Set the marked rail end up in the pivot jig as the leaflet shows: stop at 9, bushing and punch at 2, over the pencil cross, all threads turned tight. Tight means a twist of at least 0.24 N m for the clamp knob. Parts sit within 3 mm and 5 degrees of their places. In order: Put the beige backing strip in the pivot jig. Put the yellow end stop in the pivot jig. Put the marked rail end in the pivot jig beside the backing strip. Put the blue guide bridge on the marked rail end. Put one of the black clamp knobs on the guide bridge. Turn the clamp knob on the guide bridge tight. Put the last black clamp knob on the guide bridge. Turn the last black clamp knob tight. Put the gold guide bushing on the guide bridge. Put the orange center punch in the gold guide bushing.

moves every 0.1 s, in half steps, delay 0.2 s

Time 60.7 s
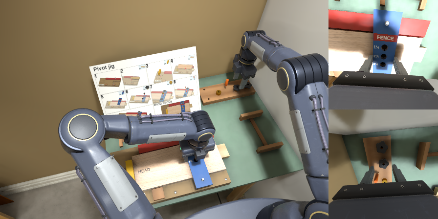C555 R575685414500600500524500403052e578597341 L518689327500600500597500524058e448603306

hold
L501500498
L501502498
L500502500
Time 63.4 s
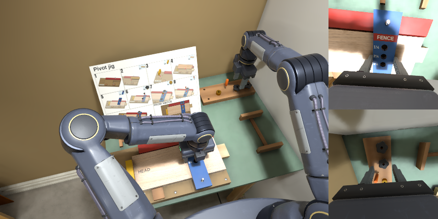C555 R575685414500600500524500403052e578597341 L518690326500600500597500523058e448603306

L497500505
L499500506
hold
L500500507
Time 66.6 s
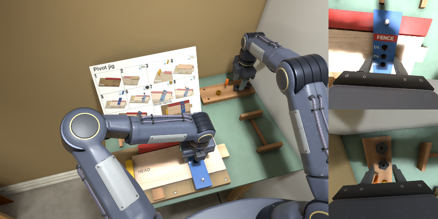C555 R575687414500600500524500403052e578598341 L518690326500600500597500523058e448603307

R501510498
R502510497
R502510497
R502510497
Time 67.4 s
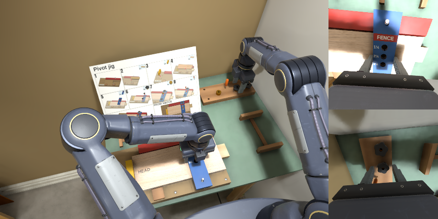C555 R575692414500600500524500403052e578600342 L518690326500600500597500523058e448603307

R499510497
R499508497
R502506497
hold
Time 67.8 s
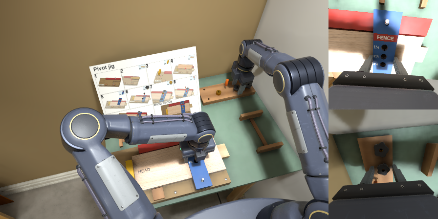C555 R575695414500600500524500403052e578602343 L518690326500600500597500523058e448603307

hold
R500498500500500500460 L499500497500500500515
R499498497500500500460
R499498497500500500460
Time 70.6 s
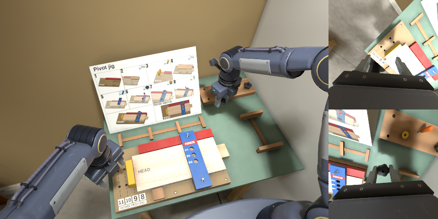C555 R548676380500600499582500557033e583575324 L450665304501600501557499582073e436575233

R453500450500386500500 L441488478499480502500
R455500451499390502500 L464492485500488500500
R456500452499390502500 L485496493500494500500
R456498450499390502500
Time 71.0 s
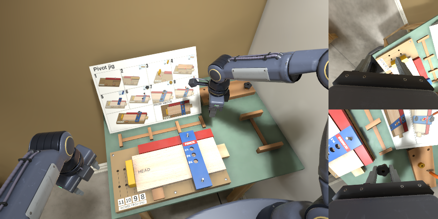C555 R536676368501600499502501600033e584574324 L432661298500600500540500592073e439574226

R454498449500388500500 L501498498
R456498450500390500500
R453498450499388502500
R455500451499388502500
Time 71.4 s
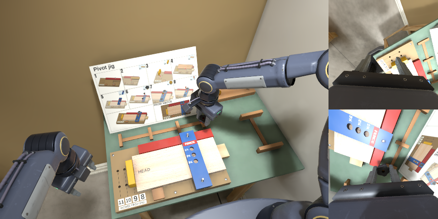C555 R526676358501600500428501569033e584575325 L431661298500600500538500592073e439574225

R462500456501396503500
R468500464501404503500
R480504476500420500500
R489510484500434500500
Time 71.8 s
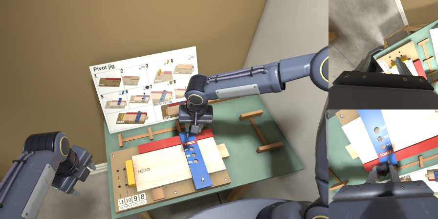C555 R517676348500600500400500497033e582578328 L431661298500600500538500592073e439574225

R495512492500452500500
R500508496500468500500
R502504497500482500500
hold
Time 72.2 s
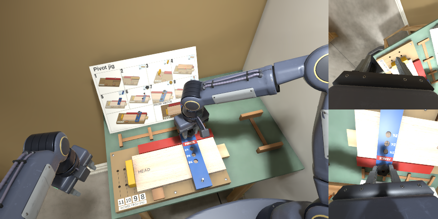C555 R514678345501600500410501456033e581582331 L431661298500600500538500592073e439574225

R503500499500498500500
hold
hold
hold
L504498498
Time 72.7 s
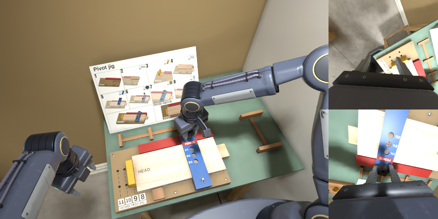C555 R514679345501600500414501449033e581583332 L431661298500600500538500592073e439574225

R504498500 L505498499
hold
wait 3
R501500503
R499502506
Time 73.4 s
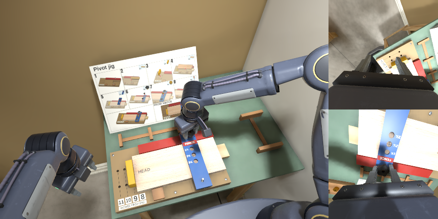C555 R514679345501600500414501449033e582583332 L431661298500600500538500592073e439574225

R497502510
R495502509
R496502507
R498502503
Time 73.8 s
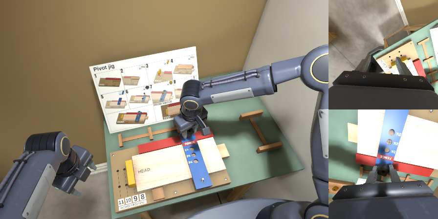C555 R514680347501600500414501449033e581583332 L431661298500600500538500592073e439574225

R502502501
R503504499
R503508499
R501510498
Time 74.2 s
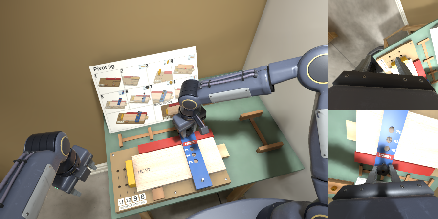C555 R513680348501600500414501449033e580584333 L431661298500600500538500592073e439574225

R501510498
R504510498
R504510498
R504510498
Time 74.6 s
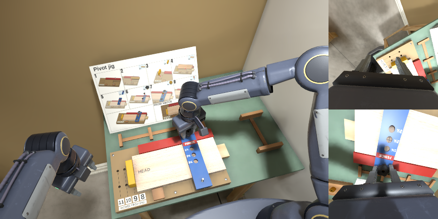C555 R513683348501600500414501449033e579585333 L431661298500600500538500592073e439574225

R504512498
R504508498
hold
hold
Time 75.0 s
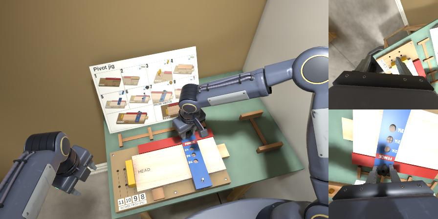C555 R513685348501600500414501449033e579586334 L431661298500600500538500592073e439574225

R504502498500550500500
R504502498500600500500
R504502498500622500500
R504502498500624500500
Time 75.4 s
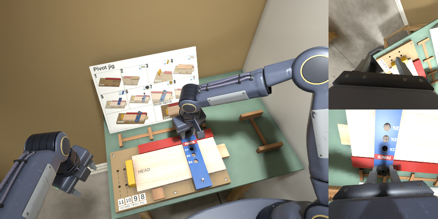C555 R513685348501600500408500460033e578586333 L431661298500600500538500592073e439574225

R504502498502624501500
R504502498502620501500
R504502498500622500500
R504502498500622500500
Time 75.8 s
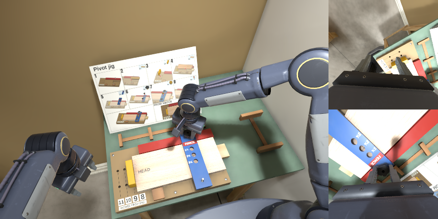C555 R513685348500600500411500546033e573581328 L431661298500600500538500592073e439574225

R504502498500622500500
R505502496500624500500
R505502496501622498500
R505502496501622498500
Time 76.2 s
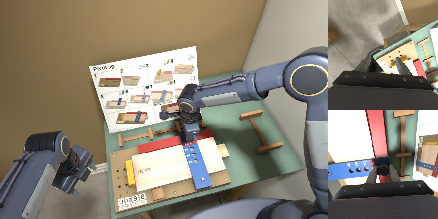C555 R513685348500600500492500600033e568577322 L431661298500600500538500592073e439574225

R505502496500622500500
R505502496501622498500
R505502496501624498500
R505502496500622500500
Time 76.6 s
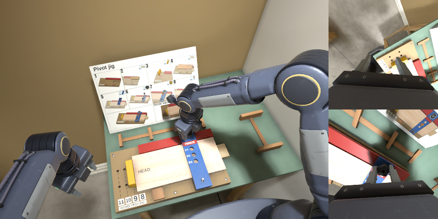C555 R513685348500600500564500577033e561574316 L431661298500600500538500592073e439574225

R505502496501622498500
R503502495501622498500
R503502495500624500500
R503502495500624500500
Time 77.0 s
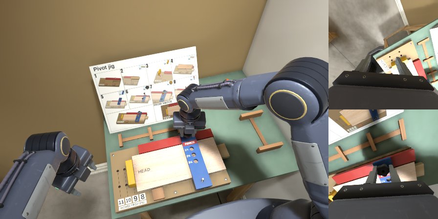C555 R513685349500600500599500486033e554573309 L431661298500600500538500592073e439574225

R503502495501622498500
R503502495500620500500
R503502495500624500500
R503502495500622500500
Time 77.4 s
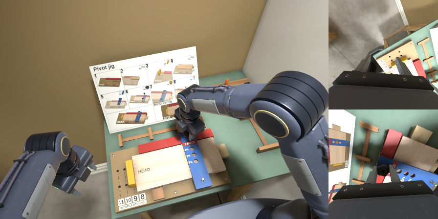C555 R513685348500600500550500414033e546573301 L431661298500600500538500592073e439574225

R503502495500620500500
R502502497500616500511
R502502497500572500500
hold
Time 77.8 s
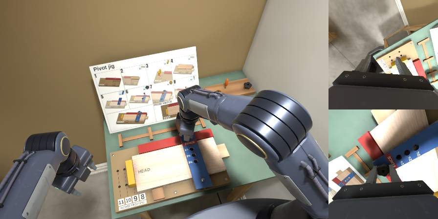C555 R513685348500600500466500406033e538576294 L431661298500600500538500592073e439574225

hold
hold
R501500498500502500500
hold
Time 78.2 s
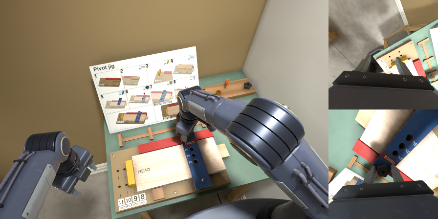C555 R513686348500600500446500416044e535578291 L431661298500600500538500592073e439574225

R503498499500500500500
hold
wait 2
R501498498500450500500
R502498497500400500500
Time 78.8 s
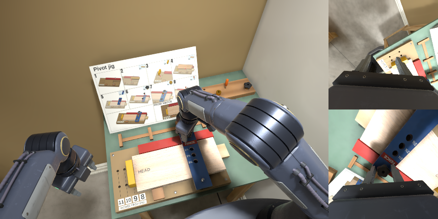C555 R513686348500600500445500416044e535578292 L431661298500600500538500592073e439574225

R503498499500380500500
R503500499500380500500
R501498498500378500500
R502498497500378500500
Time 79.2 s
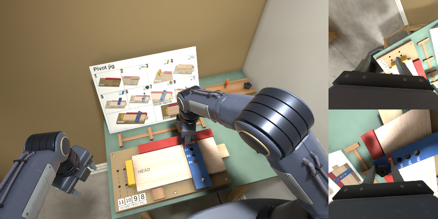C555 R513686348501600500488500401044e540575296 L431661298500600500538500592073e439574225

R503498499498378499500
R503500499497380501500
R503498499499378502500
R504498498500378500500
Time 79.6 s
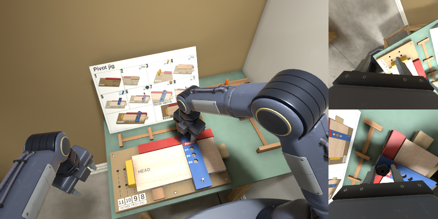C555 R513686348501600500578500437044e548573303 L431661298500600500538500592073e439574225

R502498497500380500500
R501500498498380499500
R503500499498380499500
R503498499500378500500
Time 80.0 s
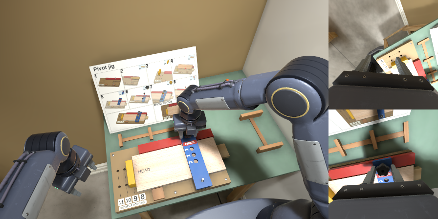C555 R513686348500600500597500522044e556573311 L431661298500600500538500592073e439574225

R501498498499380502500
R501498498500380500500
R503500499500380500500
R503500499500380500500
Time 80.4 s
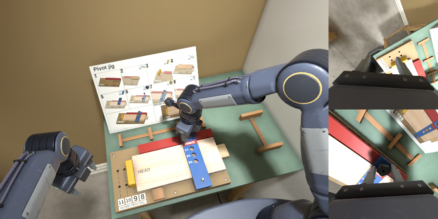C555 R513686348500600500543500590044e563575318 L431661298500600500538500592073e439574225

R504500498498378499500
R502498497500378500500
R501498498499380502500
R503500499500380500500
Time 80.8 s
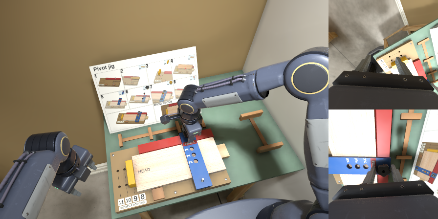C555 R513686348501600500456500590044e570578325 L431661298500600500538500592073e439574225

R503500499500378500500
R501498498500378500500
R503498499500380500500
R503500499498388499460
